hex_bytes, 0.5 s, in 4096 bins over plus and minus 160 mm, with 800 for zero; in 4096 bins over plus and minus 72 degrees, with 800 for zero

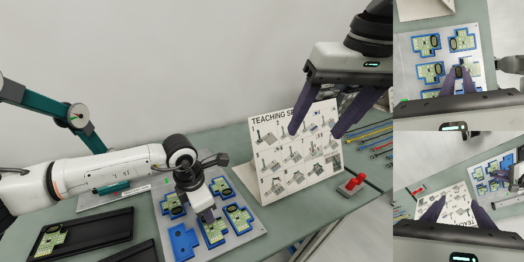R 251 197 301, 3 98 20, -99 0 15, 78. L 32 475 275, 26 96 5, 37 -5 -93, 20. Base. Head -15 34. Camera 526, 0 55 83, 100 0 0

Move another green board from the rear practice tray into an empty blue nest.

80080080080080080064E8037F6827800800800FFF800800800800800
